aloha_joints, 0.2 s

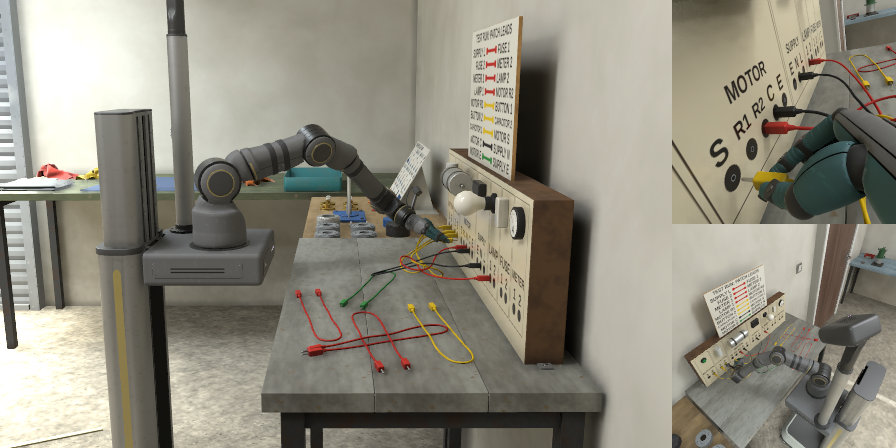R joints -19 66 24 69 82 -76 17, 641 162 78, 85 -4 -52, -5 -100 0, 0, tips 14 31 104, 13 49 105, 4 34 54. Torso joints 562. Base. Camera 372 -1631 499, -1 98 -21, 100 1 0
[-0.328, 1.157, 0.411, 1.199, 1.433, -1.326, 0.300, 0.00, 0.014, 0.031, 0.104, 0.013, 0.049, 0.105, 0.004, 0.034, 0.054, 0.562, 0.000, 0.000, 0.000]

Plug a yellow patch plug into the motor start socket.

[-0.330, 1.181, 0.414, 1.146, 1.443, -1.323, 0.270, 0.00, 0.017, 0.061, 0.087, 0.020, 0.019, 0.087, 0.004, 0.034, 0.054, 0.562, 0.000, 0.000, 0.000]
